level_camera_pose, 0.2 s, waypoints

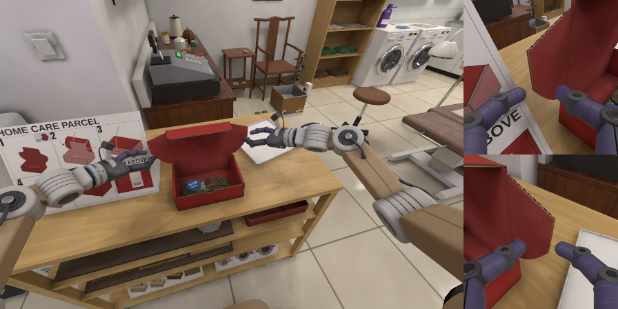R 67 412 541, -74 38 55, 60 -1 80, 30, tips 0 -24 146, 0 23 147. L -283 425 449, 47 34 81, 87 0 -50, 30, tips 0 23 146, 0 -23 146. Base. Camera 583, 0 68 73, 100 0 0
R517603385426538555560499580030t500500500i500500500 L429606362547534581587500450030t500500500i500500500 B500500500

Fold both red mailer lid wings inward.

R514604387417535543546500589030t500499500 L432604366553534578583500444030
